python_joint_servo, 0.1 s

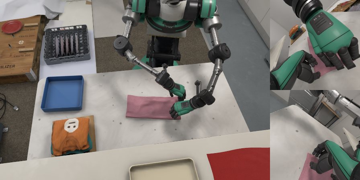R joints 88 15 -69 71 93 -71 -45, 574 72 42, 0 0 -100, -6 100 0, 24, tips 15 28 124, 21 66 125, 4 67 125, -12 67 122, -27 69 109. L joints 90 18 -59 47 93 -77 -61, 684 85 40, -1 0 -100, -16 99 1, 24, tips 15 -28 125, 21 -66 125, 4 -66 125, -13 -67 122, -27 -69 109. Torso joints 124. Base. Camera 1223 -118 1093, -53 -4 -85, -11 99 2
right.servo_j([1.539, 0.261, -1.210, 1.244, 1.626, -1.236, -0.782])
right.gripper.move(0.024)
right.move_thumb(0.015, 0.028, 0.124)
right.move_index(0.021, 0.066, 0.125)
right.move_middle(0.004, 0.067, 0.125)
right.move_ring(-0.012, 0.067, 0.122)
right.move_little(-0.027, 0.069, 0.109)
left.servo_j([1.569, 0.321, -1.032, 0.813, 1.616, -1.350, -1.059])
left.gripper.move(0.024)
left.move_thumb(0.015, -0.028, 0.125)
left.move_index(0.021, -0.066, 0.125)
left.move_middle(0.004, -0.066, 0.125)
left.move_ring(-0.013, -0.067, 0.122)
left.move_little(-0.027, -0.069, 0.109)
torso.move(0.124)
base.move(0.000, 0.000, 0.000)

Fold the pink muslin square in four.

right.servo_j([1.523, 0.248, -1.217, 1.220, 1.616, -1.223, -0.815])
right.move_index(0.021, 0.066, 0.126)
left.servo_j([1.555, 0.309, -1.032, 0.794, 1.613, -1.341, -1.084])
left.move_index(0.021, -0.067, 0.125)
